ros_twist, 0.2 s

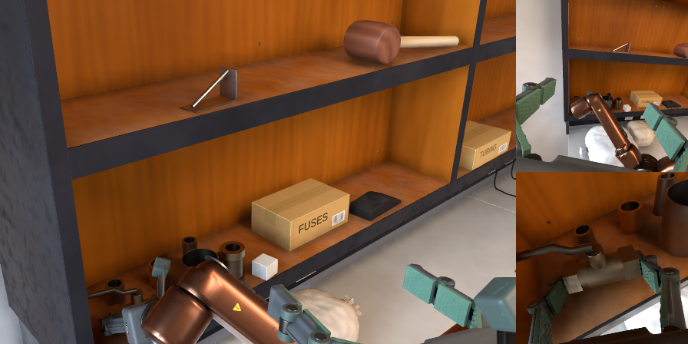R 750 -357 21, 42 -74 -53, -87 -49 0, 100. L 439 39 375, 51 -86 -7, -86 -49 -15, 138. Camera 504 454 667, 3 -91 -40, -100 -4 1

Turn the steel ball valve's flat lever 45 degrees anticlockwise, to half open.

right_twist: {linear: {x: -0.011, y: 0.014, z: 0.045}, angular: {x: 0.00, y: 0.00, z: 0.00}}
right_gripper: {position: 0.088}
left_twist: {linear: {x: 0.041, y: -0.022, z: -0.004}, angular: {x: 0.09, y: 0.01, z: -0.13}}
left_gripper: {position: 0.134}
